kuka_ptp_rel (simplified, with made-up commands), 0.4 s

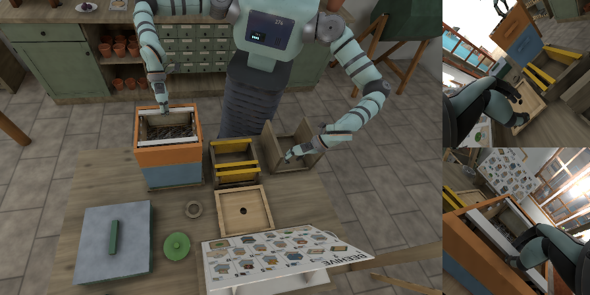R joints 62 76 -63 102 96 -53 27, 520 -273 350, -1 1 -100, 87 50 0, 15, tips 13 26 104, 18 53 105, 4 53 105. L joints 40 62 -42 93 109 -66 -18, 489 260 265, 0 0 -100, -49 87 0, 31, tips 12 -18 104, 18 -61 105, 4 -61 105. Torso joints 341. Base. Camera 1032 82 985, -56 -12 -82, -33 94 8

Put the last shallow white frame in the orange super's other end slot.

R: PTP_REL {A1 -0.05, A2 0.00, A3 -0.04, A4 0.24, A5 -0.30, A6 0.06, A7 0.31}
R: GRIP(0.3)
R: SET_thumb({thumb_x -1.4, thumb_y -10.4, thumb_z 3.3})
R: SET_index({index_x 0.3, index_y 7.4, index_z 2.3})
R: SET_middle({middle_x 0.2, middle_y 3.8, middle_z 0.9})
L: PTP_REL {A1 -0.04, A2 0.06, A3 0.02, A4 0.09, A5 -0.01, A6 0.03, A7 0.02}
